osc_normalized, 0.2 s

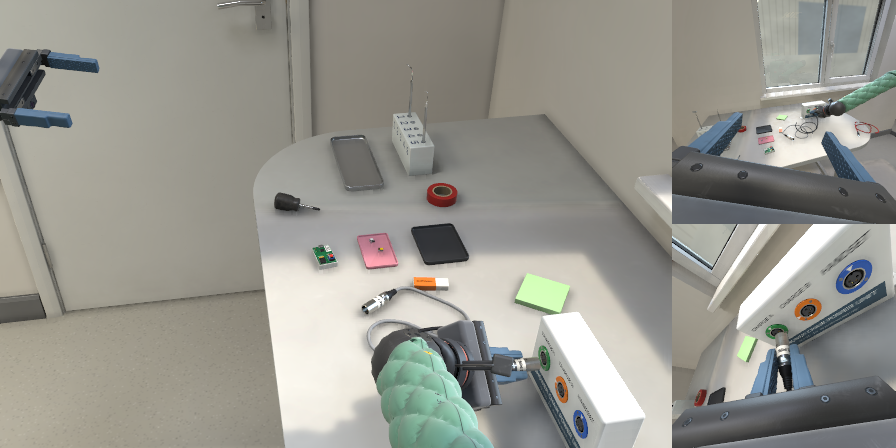R 784 -620 876, 76 -45 -46, -65 -56 -52, 18. L 688 58 1166, 43 -90 -7, -88 -40 -27, 110. Camera 84 -756 1610, 69 42 -59, 52 -85 0

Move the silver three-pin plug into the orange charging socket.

[-0.027, -0.016, -0.002, -0.149, 0.175, 0.000, 1.00, 0.000, -0.001, 0.000, 0.000, 0.000, 0.000, -1.00]
